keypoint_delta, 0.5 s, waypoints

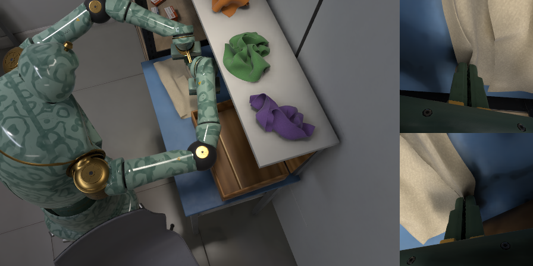R 16 1108 623, 1 100 4, 100 -1 6, 2. L -46 1105 788, 6 98 17, -100 7 -5, 2. Base. Camera 1144, 0 92 40, 100 0 0

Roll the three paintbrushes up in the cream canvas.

R449466485531501510539494511 L440465478545493518535488517 B500500500
